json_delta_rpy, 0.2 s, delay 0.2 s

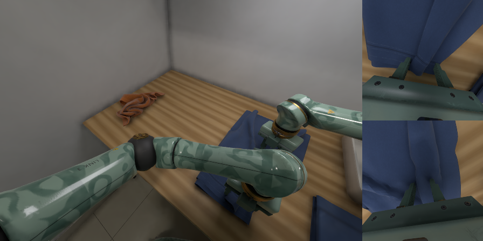R 484 -296 799, -8 -7 -99, -77 -63 11, 37. L 306 -150 813, -1 -1 -100, -51 -86 1, 60. Base. Head 7 47. Camera 194 9 1260, 67 8 -74, 12 -99 0

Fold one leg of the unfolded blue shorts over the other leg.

{"right": {"position": {"x": -0.7, "y": -0.7, "z": 1.4}, "rotation": {"roll": 0.1, "pitch": -0.1, "yaw": 0.0}, "grip": 0.27}}
